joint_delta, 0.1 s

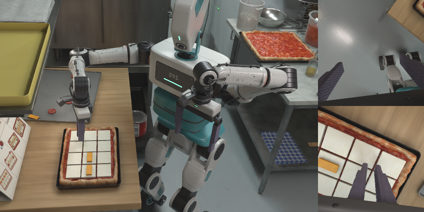R joints 85 42 -77 97 83 -99 83, 499 -210 76, 7 -3 -100, -48 -88 -1, 17. L joints -25 135 49 94 132 -99 36, 406 287 303, 0 0 -100, 0 -100 0, 128. Torso joints 326. Base. Camera 1241 739 1114, -65 -48 -59, -63 77 7

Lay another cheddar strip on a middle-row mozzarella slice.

R490591511554495507387483 L500500500500500500500500 B500500500
